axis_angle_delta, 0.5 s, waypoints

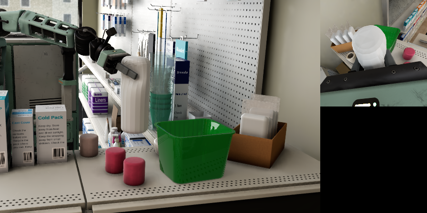R 642 272 275, 78 49 -40, 53 -85 0, 39. Camera 1791 -314 477, -84 49 -23, 50 87 4

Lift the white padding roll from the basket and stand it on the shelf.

position: -1.7 0.1 -8.1; rotation: -0.18 0.97 -0.14 0.2; gripper: 3.8
